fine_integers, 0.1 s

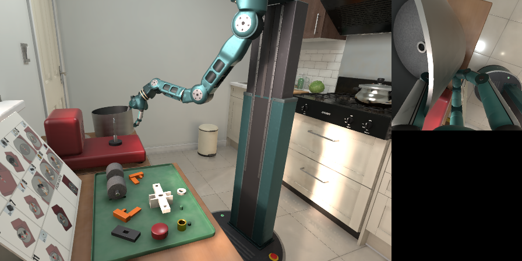R 371 -472 80, 21 -11 -97, -85 47 -23, 0, tips 0 -11 153, 5 3 151, -5 3 151. Base. Camera 824 664 445, -58 -75 -31, -80 60 4
37072,-47214,7996,-15282,25861,-3051,0,0,-1124,15262,550,317,15103,-537,310,15089,0,0,0

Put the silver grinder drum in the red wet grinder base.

37127,-46911,11321,-15086,25394,-4015,3046,0,1589,13409,-2394,-1413,12391,2307,-1357,12420,-2,0,-3
